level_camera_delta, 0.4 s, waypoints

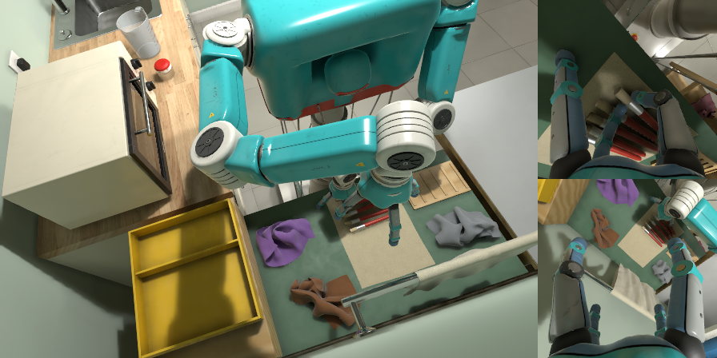R 121 565 233, 0 100 0, 97 0 25, 126, tips 0 -73 123, 72 0 123, 0 72 123, -72 0 123. L 111 1006 441, 7 100 1, -28 0 96, 13, tips 0 16 122, 85 0 117, 0 -10 123, -79 0 120. Base. Camera 1773, -12 88 46, 99 14 0

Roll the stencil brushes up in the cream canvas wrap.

R500500500 L500481499500500501502t500498500i506500496m500496500r492500495 B500500500
